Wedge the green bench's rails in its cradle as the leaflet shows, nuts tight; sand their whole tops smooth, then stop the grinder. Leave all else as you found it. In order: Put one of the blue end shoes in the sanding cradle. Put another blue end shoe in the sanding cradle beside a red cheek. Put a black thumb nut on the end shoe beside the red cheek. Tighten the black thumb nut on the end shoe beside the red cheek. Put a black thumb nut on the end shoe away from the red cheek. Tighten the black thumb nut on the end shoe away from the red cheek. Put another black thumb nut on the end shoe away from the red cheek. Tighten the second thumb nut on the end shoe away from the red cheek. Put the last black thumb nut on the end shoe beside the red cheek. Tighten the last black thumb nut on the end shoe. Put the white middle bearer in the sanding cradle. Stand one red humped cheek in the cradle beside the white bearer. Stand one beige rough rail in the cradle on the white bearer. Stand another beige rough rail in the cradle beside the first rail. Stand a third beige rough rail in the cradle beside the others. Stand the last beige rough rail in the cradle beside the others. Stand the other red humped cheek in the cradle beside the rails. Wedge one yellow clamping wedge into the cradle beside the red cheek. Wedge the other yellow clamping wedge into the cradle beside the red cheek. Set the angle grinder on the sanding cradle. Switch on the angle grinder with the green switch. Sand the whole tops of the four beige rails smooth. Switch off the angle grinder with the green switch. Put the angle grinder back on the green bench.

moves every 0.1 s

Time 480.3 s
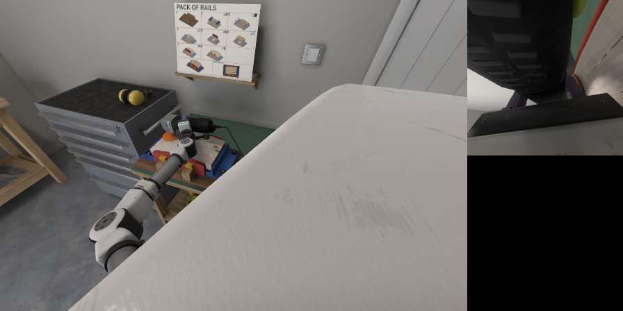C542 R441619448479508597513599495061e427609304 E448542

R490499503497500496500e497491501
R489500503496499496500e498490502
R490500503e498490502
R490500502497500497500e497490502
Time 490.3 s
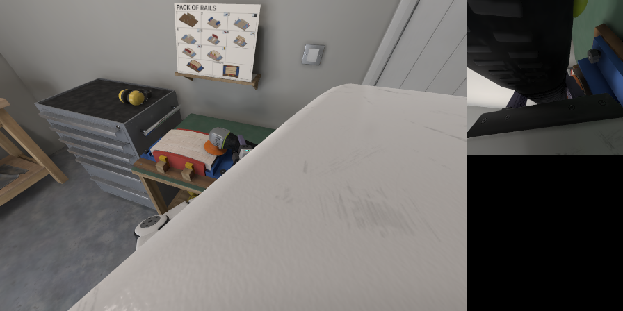C542 R504629421481491598480598505061e444624309 E448542

hold
hold
hold
hold
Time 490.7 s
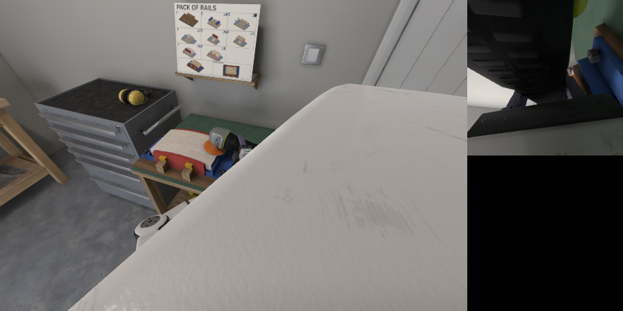C542 R504629422481491598480598506061e444624309 E448542

hold
hold
hold
hold
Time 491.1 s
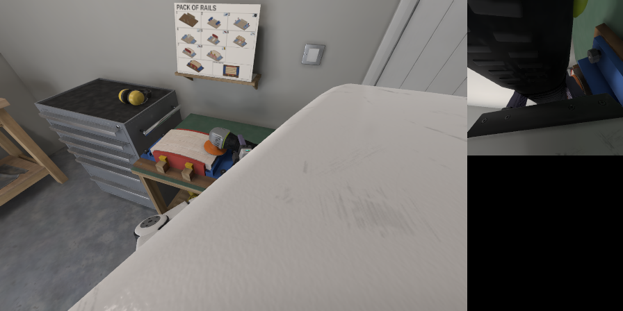C542 R504629422481491598480598505061e444624309 E448542

hold
hold
hold
hold
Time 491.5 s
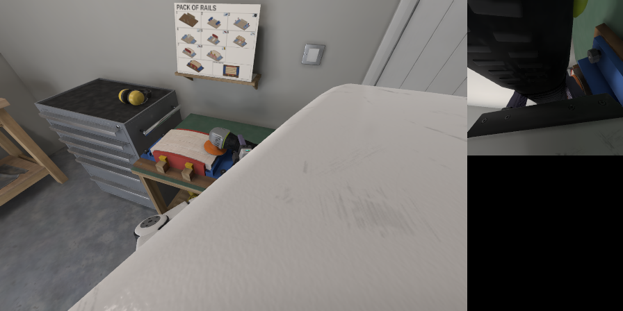C542 R504629422481491598480598505061e444624309 E448542

hold
hold
R498499499498498499500
R495498499
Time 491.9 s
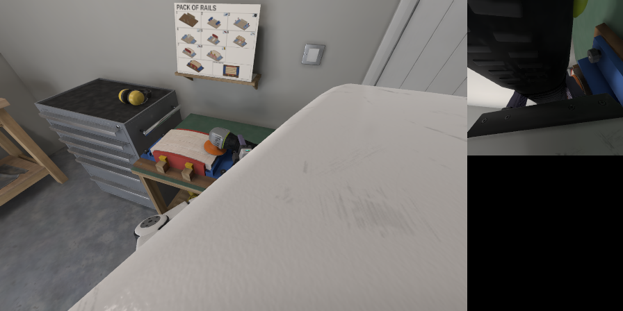C542 R504629421480490598480598505061e444624309 E448542

R493497499
R491496499498499498500
R490496499498499497500
R489495500498499497500
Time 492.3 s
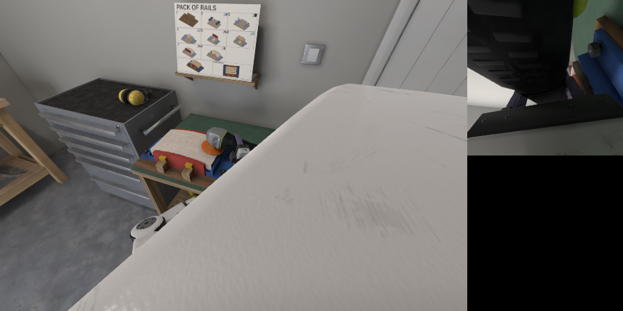C542 R500628421480491598481598505061e442624307 E448542

R488495500498498497500
R487494500498498497500
R488494502
R488494503498499498500
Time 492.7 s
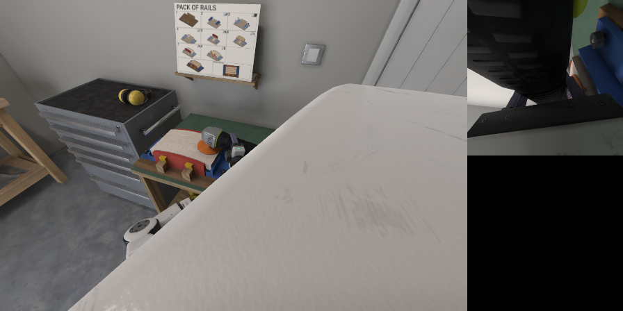C542 R495627422479493597483598504061e439624306 E448542

R490494503498499497500e494495499
R490494503498499496500e494495499
R490494504e494496498
R489495504498500497500e494496498
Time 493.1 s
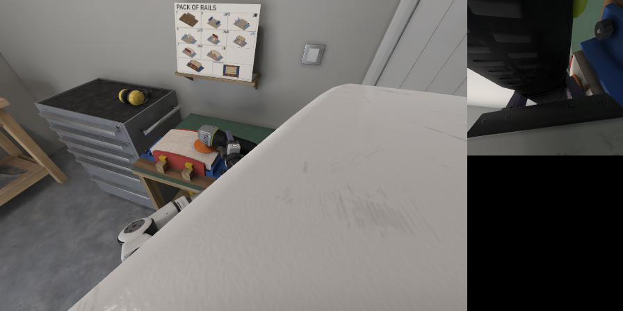C542 R491625423479494598486599502061e436622305 E448542

R489495504498500497500e495497498
R490495503498499497500e496498498
R489495504498499497500e496498498
R489496504498499497500e495496499
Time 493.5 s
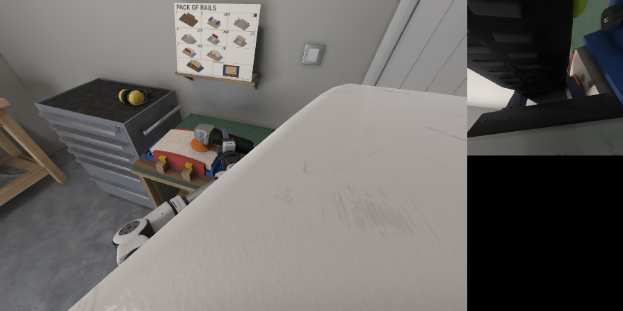C542 R486624425479496598488599502061e434622304 E448542

R488496503498499497500e495496499
R489496503498499497500e495496498
R489496504498499496500e495496498
R489496504e495496498
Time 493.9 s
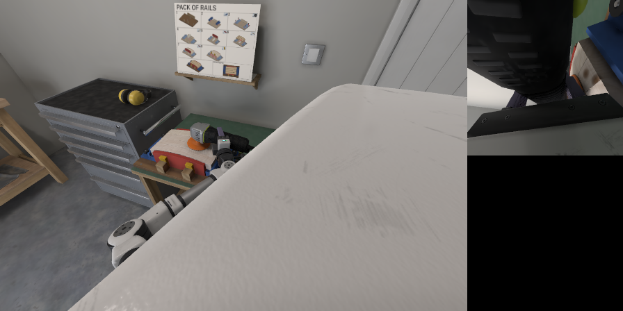C542 R481623427479497598491600501061e432620303 E448542

R489496503498499497500e495496498
R489496503e495496498
R489496503498499497500e496496499
R489496503e495496498
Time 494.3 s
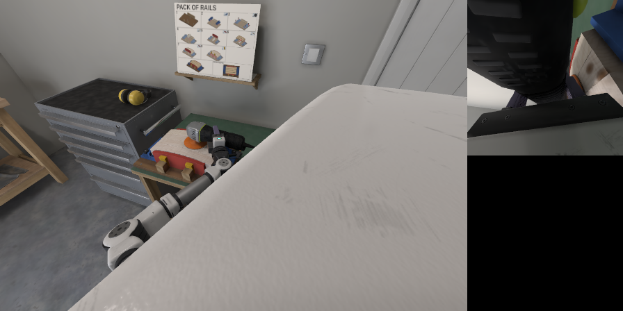C542 R477622429479498598494600500061e430619302 E448542

R489496503498499497500e495496498
R490495503498499497500e496496499
R491496503498500497500e496496499
R491496503498500497500e495495498
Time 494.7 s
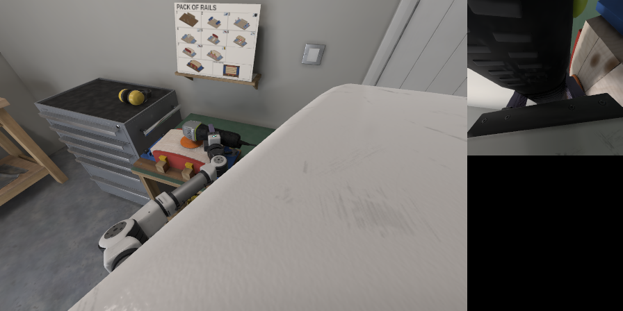C542 R472621430478500598496600499061e429618301 E448542

R490496503498500496500e495495498
R489496503498500496500e495496498
R489496504498500497500e496496498
R489497504498499497500e496495499
